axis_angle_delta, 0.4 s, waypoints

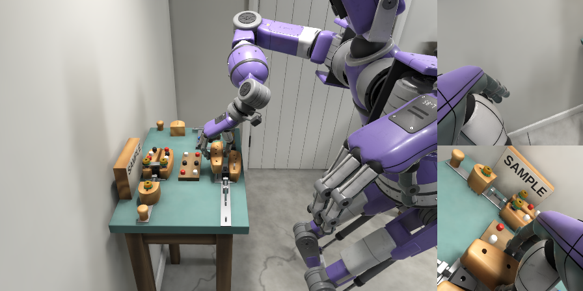R 452 -69 67, 0 -9 -100, 100 4 0, 36, tips 15 20 124, 24 71 125, 7 71 125, -10 43 56. L 269 441 332, 0 0 -100, -98 -18 0, 96, tips 15 12 123, 21 -106 124, 4 -106 125, -13 -107 122. Base. Camera 438 709 573, 1 -85 -52, -100 -1 0

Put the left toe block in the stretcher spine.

right position: 0.1 0.0 -0.9; rotation: 0.04 0.02 1.00 2.0; gripper: 2.1; thumb: 0.2 2.5 -0.7; index: -0.1 -1.3 -0.3; middle: -0.1 -1.3 -0.4; ring: 0.0 0.0 0.0
left position: 0.0 -0.1 0.0; rotation: -0.45 -0.16 -0.88 0.5
base: 0.0 0.0 0.0
